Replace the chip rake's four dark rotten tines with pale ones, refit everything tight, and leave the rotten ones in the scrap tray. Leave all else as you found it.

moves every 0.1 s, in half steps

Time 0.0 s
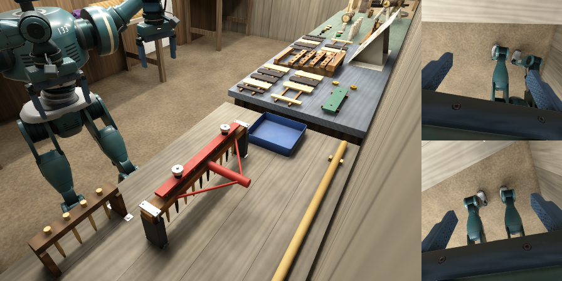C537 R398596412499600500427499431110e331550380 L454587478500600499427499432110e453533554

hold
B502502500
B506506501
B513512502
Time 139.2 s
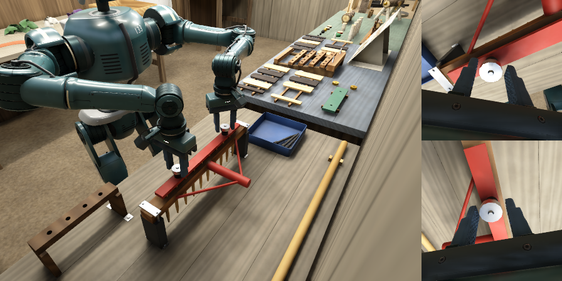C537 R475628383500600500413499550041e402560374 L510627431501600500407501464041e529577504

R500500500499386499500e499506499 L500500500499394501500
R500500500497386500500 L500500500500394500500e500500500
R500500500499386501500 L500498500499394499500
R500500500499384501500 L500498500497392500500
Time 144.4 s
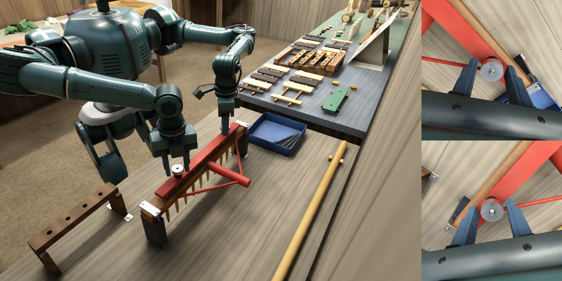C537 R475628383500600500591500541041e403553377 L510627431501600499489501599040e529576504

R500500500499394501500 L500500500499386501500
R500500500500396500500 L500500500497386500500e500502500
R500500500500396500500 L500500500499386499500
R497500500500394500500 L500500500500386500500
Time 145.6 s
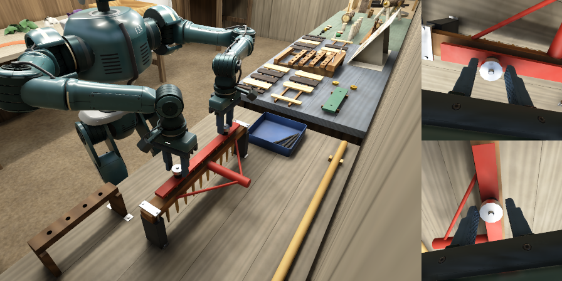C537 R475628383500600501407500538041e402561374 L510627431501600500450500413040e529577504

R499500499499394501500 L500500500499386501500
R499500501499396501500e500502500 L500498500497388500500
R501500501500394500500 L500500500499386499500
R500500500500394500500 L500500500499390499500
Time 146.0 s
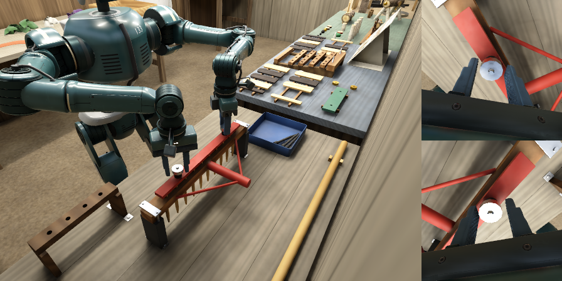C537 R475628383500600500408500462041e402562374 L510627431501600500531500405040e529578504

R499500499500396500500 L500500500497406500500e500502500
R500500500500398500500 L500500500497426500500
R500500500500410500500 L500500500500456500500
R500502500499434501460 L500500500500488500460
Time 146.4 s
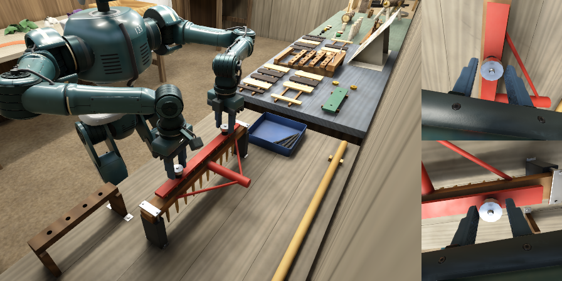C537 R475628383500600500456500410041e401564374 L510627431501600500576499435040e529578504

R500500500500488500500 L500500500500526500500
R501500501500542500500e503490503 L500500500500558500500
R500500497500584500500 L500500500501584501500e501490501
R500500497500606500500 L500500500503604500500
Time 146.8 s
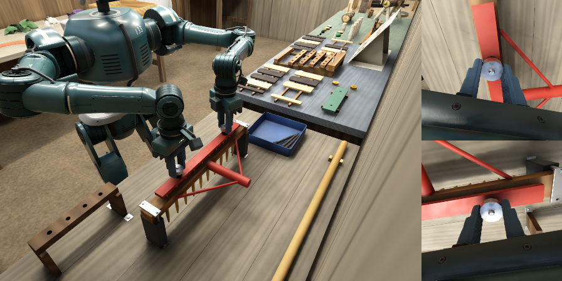C537 R475628383499600500440500420029e402563374 L510627431500600499547499412029e529578504

R500500497500614500500 L500500500503612500500
R499500496500614500500 L500500500503612500500
R499500496500616500500e499486501 L500500500503616500500
R499500496500616500500 L500500500503614500500
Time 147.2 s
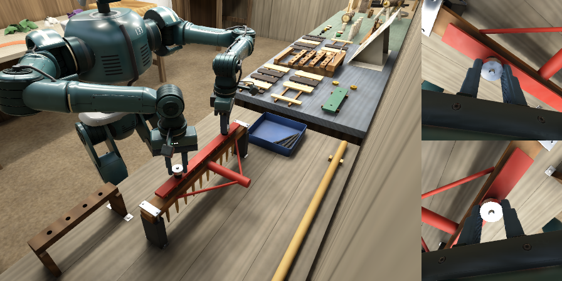C537 R475628383499600500401499489029e402562374 L510627431500600499467499405029e529578504

R497500497501618499500 L500500500504614499500
R497500497501618499500 L501500499504614499500e499494496
R496500496501614499500 L500500497503614497500
R496500496500614500500 L500500497501614499500
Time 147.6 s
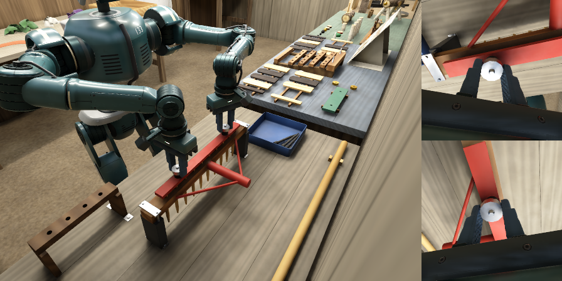C537 R476628383500600501425499567029e402560375 L510627431500600500408500460029e529577504

R496500496500618500500e497484503 L500500497501616499500
R495500497500616500500 L500500497501614499500
R496500498500616500500 L499502499501614499500e500494500
R496500498500616500500 L499502499501614499500
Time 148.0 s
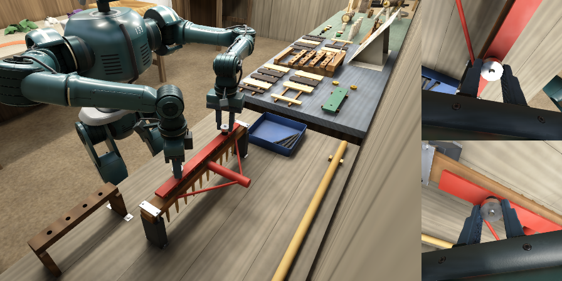C537 R476628383500600500501500600029e403557375 L510627431500600499409500542029e529577504

R496500498500614500500 L499502499501614499500
R494500500501616499500 L499502499501614499500
R494500500501616499500e500482506 L499502499501614499500e500494497
R496500501503616500500 L499502499501614499500
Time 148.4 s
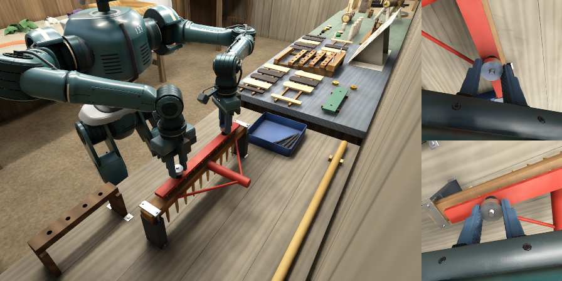C537 R476628383501600499575500567029e403554376 L511627431500600499470501595029e529576504

R496500501503616500500 L499502499501614499500
R496500501503614500500 L499502499503614500500
R496500501501614499500 L499502499504614499500
R499500501503614497500e502478509 L499502499503614497500e499494496
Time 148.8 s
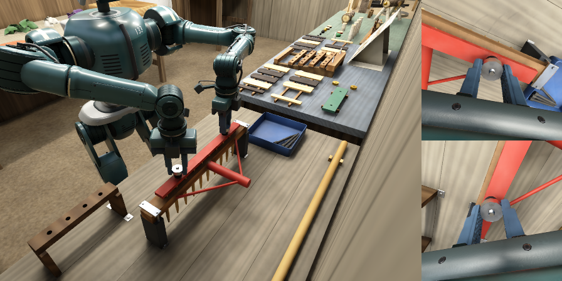C537 R475628382500600499599500490029e404551378 L511627431500600499551501586029e529577504

R499500501503616497500 L499502499501614499500
R499500501501612499500 L499502499501612499500
R499500501501598499500 L499502499501598499500
R500500500501574499500 L499502499501574499500
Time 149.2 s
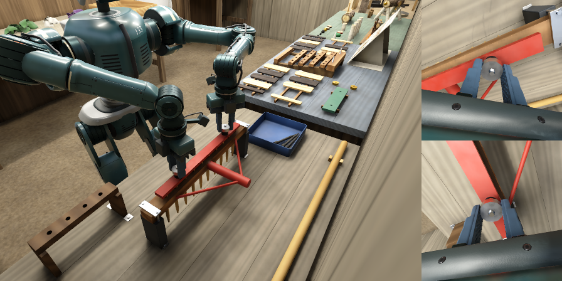C537 R475628383499600499562500422029e405547380 L510627431500600499597501525029e529576504

R500498500500542497500 L500500500501542499500
hold
hold
hold
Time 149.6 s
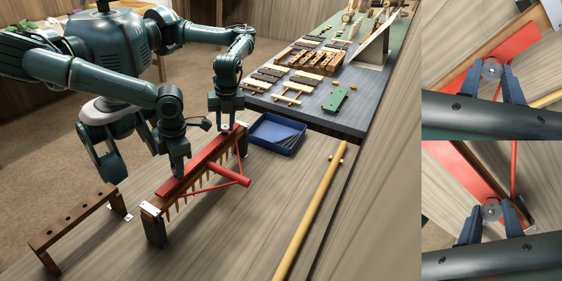C537 R475628383499600500547500412029e405547380 L510627431500600499600500506029e529576504

R500498500500472500512 L500500500501472499512e499492496
R500498500500442500500 L500502500501442499500
R500500500499416499500 L500502500501416499500
R500502500500400500500 L499502501499400499500
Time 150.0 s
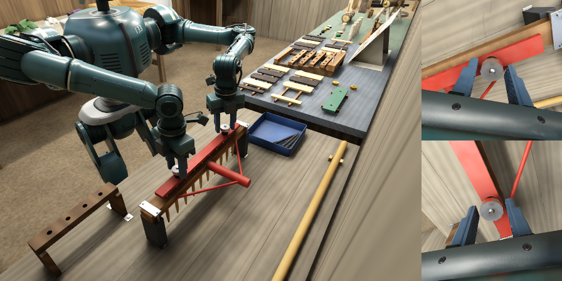C537 R475628383500600499576500435041e405548379 L510627431500600500591500542041e529576504

R500500500500392500500 L500498500499394499500e501496501
R500500500500390500500e493518493 L500500500499390499500
R500500500500388500500 L500500500500388500500
R501498499500390500500 L500500500497390500500
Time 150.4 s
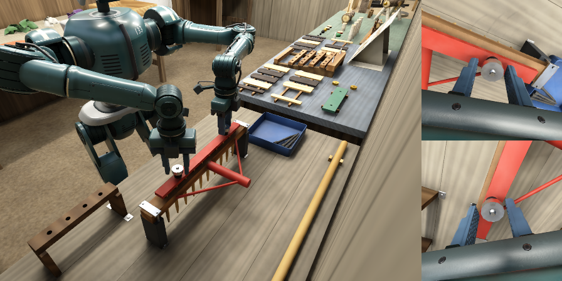C537 R475628383500600500600500510041e403552377 L510627431501600500533500594041e529575504

R500502500499390501500 L500500500497390500500
R501500501497390500500 L500500500499390501500
R500500500499388499500 L500500500500390500500
R500500500500390500500e497508497 L500500500499390499500e499496499
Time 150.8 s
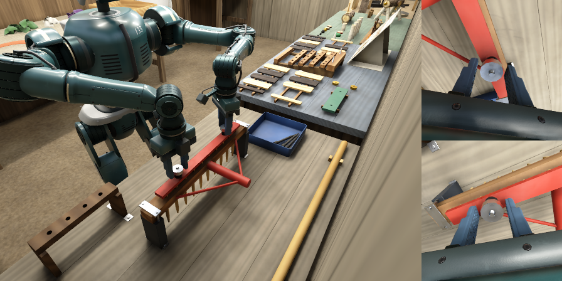C537 R475628383500600500562500579041e402556376 L510627431500600500455500589041e529577504

R500500500500388500500 L499500499499388499500
R499500501499388501500 L500500500497388500500
R499502501499390501500 L500502500499390501500
R500500500500388500500 L501500499499390501500e500500500
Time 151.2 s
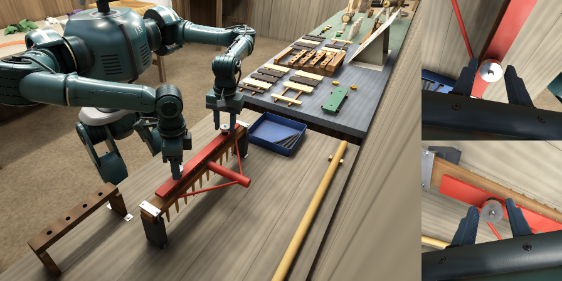C537 R475628383500600500485500599041e402558375 L510627431501600500404501528041e529577504

R500500500500388500500 L500500500499388499500
R500500500499390501500 L500500500499390499500
R500500500499390501500 L500500500499390501500e500502500
R500500500500388500500 L501500501499388501500
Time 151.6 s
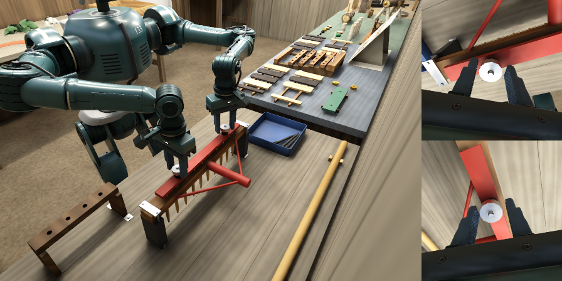C537 R475628383499600500417500556041e402560375 L510627431500600500414500450041e529577504

R500500500500390500500e500502500 L500500500499390499500
R500500500500390500500 L500502500499390499500
R503498500500388500500 L500500500497388500500e500500500
R501500499499388501500 L500500500499388501500
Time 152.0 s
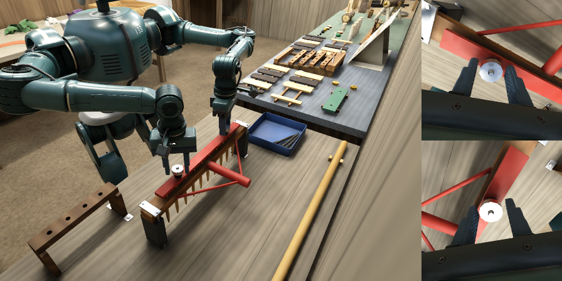C537 R475628383500600500402500479041e402562374 L510628431501600500477500403041e529578504

R500500500499388501500 L499500501499390501500
R499502501500392500500 L499502501499394499500e500502500
R500500500500406500500 L500500500499406499500
R500498500500432500460 L499498499499432499460
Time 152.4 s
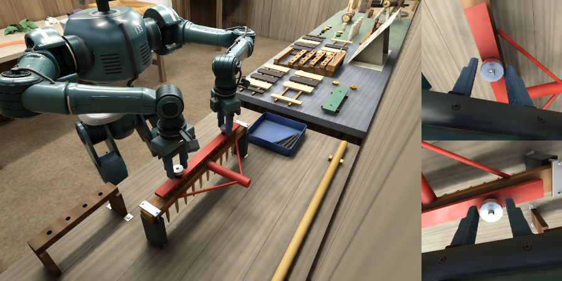C537 R475628383500600500444500417041e402563374 L510628431501600500551500414041e529578504

R500500500500486500500 L500500500500486500500
R500500500500538500500 L500500500500538500500
R500500500500576500500 L500502500501576501500e501492501
R500500500500598500500e503490503 L500502500501596501500
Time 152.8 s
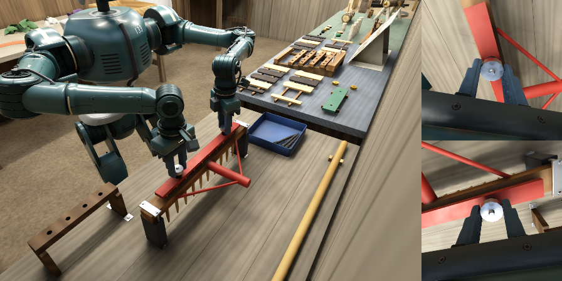C537 R475628383500600500432500427031e402564374 L510627431501600500536499407031e529578504

R500500500500606500500 L501502499503606500500
R500500500500606500500 L501502499503608500500
R500500500501606499500 L501502499503606500500
R500500500501608499500e499490501 L501502499503606500500
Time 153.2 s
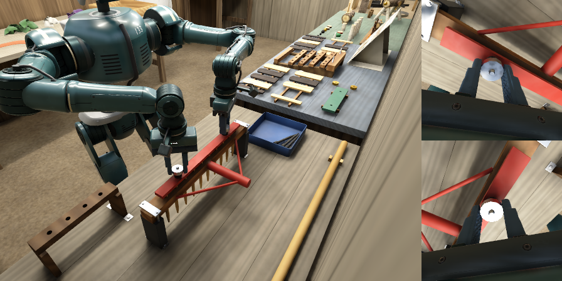C537 R476628383500600500400500496031e402562374 L510627431500600500460500408031e529578504

R500500500501608499500 L501502499501606499500
R500500500501608499500 L501502499501606499500
R500500500501608499500 L500502497501608499500e499496496
R500500500501608499500 L500502497501608499500
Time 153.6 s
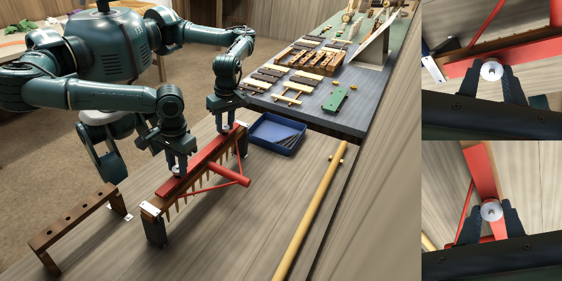C537 R476628383500600500427500568031e402560375 L510628432500600499407500463031e529577504

R500500500501606499500e500486503 L500502497501606499500
R500500500500608500500 L500502497501606499500
R499500501500610500500 L499502496501608499500
R499500501501606499500 L499502496501604499500e499496496
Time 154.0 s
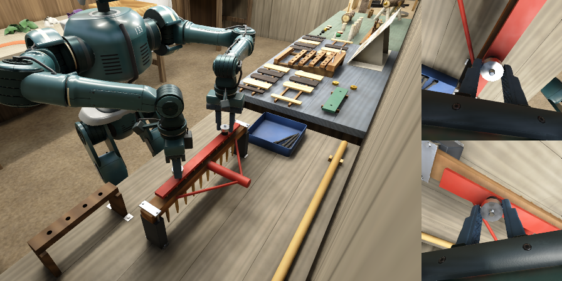C537 R476628383500600500495500600031e402558375 L511628432500600500408500539031e529577504

R499500501501594499500 L499502496500590500500
R500500500500580500500 L497502497500578500500
R501500499500570500500e505486506 L497502497500572500500
R501500499501568499500 L497502497500570500500
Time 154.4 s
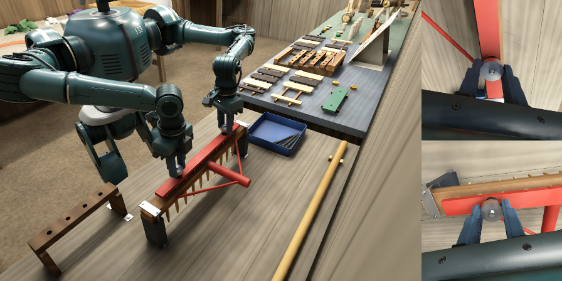C537 R475628383500600500553500585029e403555376 L511628431501600499445501583031e529577504

R500500500501570499500 L497500497501570501500
R500500500500572500500 L497500497501570501500e500496500
R500500500500572500500 L500500500500572500500
R501500499500572500500 L501500499500570500500
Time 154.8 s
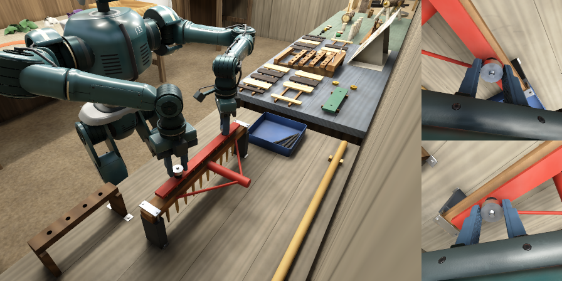C537 R475628383500600499587500550032e403554377 L510628431500600499492501600031e529576504

R500500500503572500500 L501500499500570500500
R500500500501570499500 L500500497500568500500
R499500499500568500500 L499500499501570499500e500496500
R500500497500564500500 L499500499501566499500
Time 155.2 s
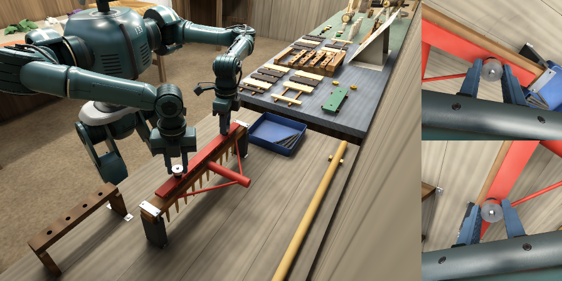C537 R475628383500600500600500502031e404552377 L510628431500600499540500592029e529576504

R500500497500544500500 L499500499500544500500
hold
hold
L499500499500504500500
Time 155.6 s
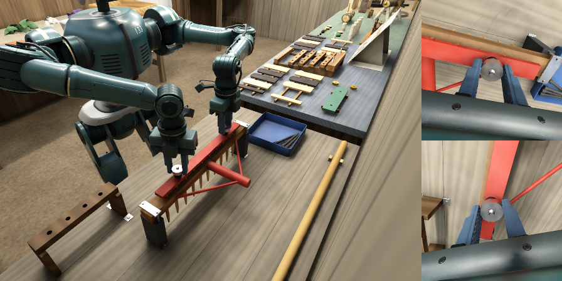C537 R475628383500600499599500484031e404551378 L510628431500600499555500583030e529576504

R500500500501506499500 L499500499500508500500
R500500500501528499500e501490504 L499500499500530500500
R500500500500552500500 L499500499500554500500
R500500500500564500500 L499500499500564500500
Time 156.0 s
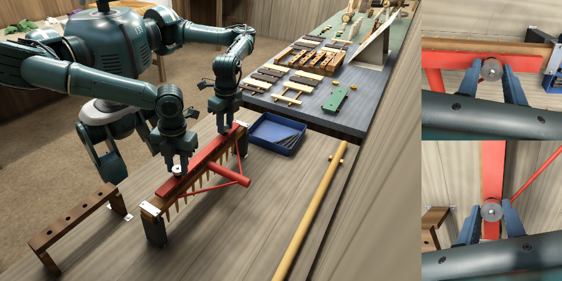C537 R475628383500600500592500460031e404550378 L510628431500600499574500567031e529576504

R500500500500564500500 L499500499501566501500e500496500
R500500500501562499500 L499500499501566501500
R500500500501558499500 L499500499500560500500
R499500499500540500500 L497500500500536500500
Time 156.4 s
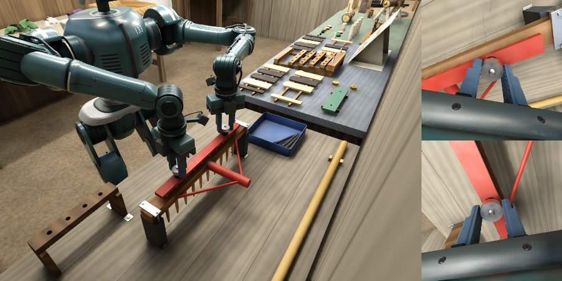C537 R475628383500600500567500426031e405548379 L510628431500600499595500530030e529576504

R500500500500518500500 L499500501501516499500
L500500500500506500500
hold
hold
R500500500500502500524 L499500499500504500525
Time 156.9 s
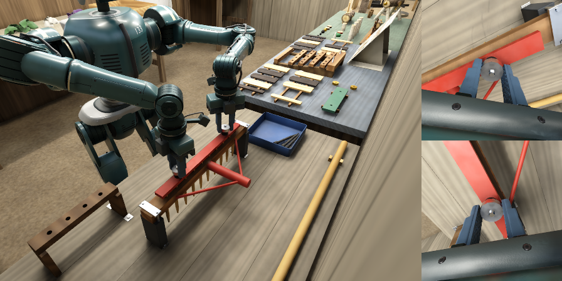C537 R475628383500600500565500424031e405548379 L510628431500600499596500528030e529576504

hold
L500500500
hold
hold
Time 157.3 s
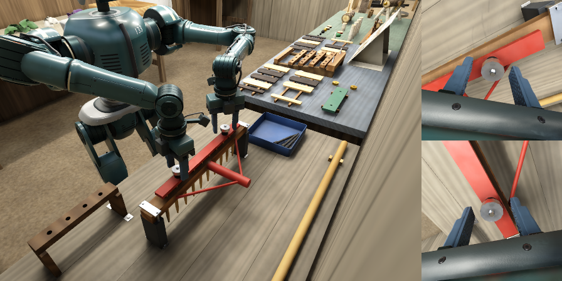C537 R475628383500600500565500424055e405548379 L510628431500600499597500526055e529576504

hold
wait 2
R500496500 L500496500
R500476500 L500476500
R497452500 L499454501
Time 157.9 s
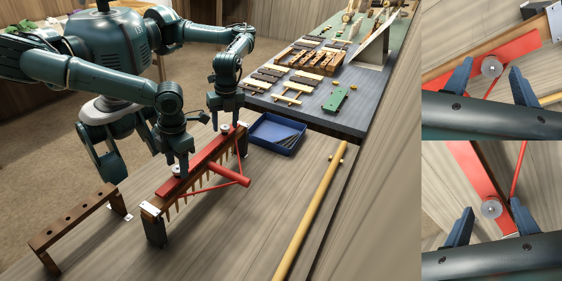C537 R475625383500600500564500424055e405547380 L510624431500600499597500526055e529575504

R489428502 L495428510e500460503
R474412504 L489412521
R449414508 L475414544
R429430510 L464432562501500501500
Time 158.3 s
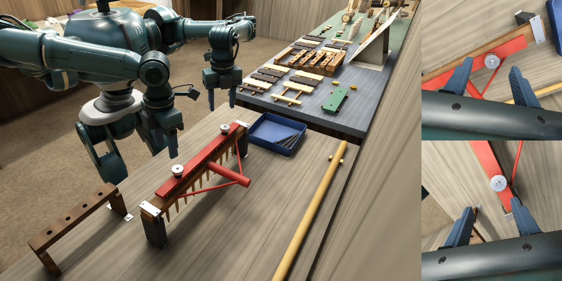C537 R468608384500600500565500424055e396539380 L507607438500600499597500526055e530567507

R430454509 L468454560
R447472507 L476472545
R473490503 L487488525
hold
